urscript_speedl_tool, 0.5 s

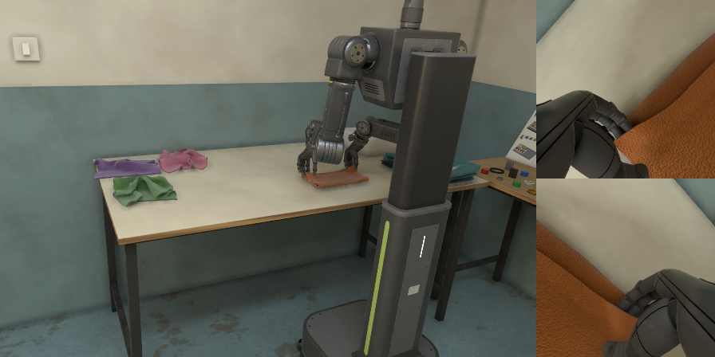R 400 618 1822, 13 96 -26, -43 29 86, 37, tips 13 14 105, 17 64 105, 3 65 105, -10 65 102, -23 67 91. L 213 620 1726, 13 96 -26, 42 -29 -86, 38, tips 12 -14 104, 18 -65 106, 3 -65 105, -10 -65 103, -24 -67 92. Base. Camera 658, 2 36 93, 100 -6 0

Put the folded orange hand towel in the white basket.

speedl(in_tool([0.013, 0.037, -0.025, -0.18, 0.00, 0.00]), a=5) # right
rq_move(109) # right
set_thumb([0.000, 0.000, 0.000]) # right
set_index([0.000, 0.002, 0.000]) # right
set_middle([0.000, 0.000, 0.000]) # right
set_ring([0.000, 0.000, 0.000]) # right
set_little([0.000, 0.002, 0.000]) # right
speedl(in_tool([0.015, -0.035, -0.025, 0.17, 0.01, 0.00]), a=5) # left
rq_move(110) # left
set_thumb([0.000, 0.000, 0.000]) # left
set_index([0.000, 0.000, 0.000]) # left
set_middle([0.000, 0.000, 0.000]) # left
set_ring([0.000, 0.000, 0.000]) # left
set_little([0.000, 0.000, 0.000]) # left
set_base([0.000, 0.000, 0.000])
